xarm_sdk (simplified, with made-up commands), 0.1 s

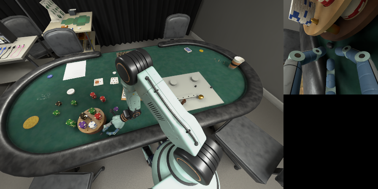R 296 327 792, 0 88 -48, -3 -48 -88, 22, tips 0 -19 146, 16 10 147, -16 9 147. Base. Camera 39 178 1477, 51 -25 -83, -44 -90 0
arm.set_servo_cartesian([296.1, 327.1, 791.9, -118.4, 1.3, -0.7])
arm.set_gripper_position(129)
arm.move_thumb(0.0, -19.0, 146.5)
arm.move_index(16.1, 9.7, 146.8)
arm.move_middle(-16.0, 9.3, 146.9)
base.move(0.0, 0.0, 0.0)

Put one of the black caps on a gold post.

arm.set_servo_cartesian([296.1, 337.7, 789.0, -117.2, 1.5, -1.1])
arm.set_gripper_position(168)
arm.move_thumb(0.0, -22.1, 146.5)
arm.move_index(19.4, 11.4, 146.8)
arm.move_middle(-19.4, 10.9, 146.9)
base.move(0.1, -0.1, 0.0)
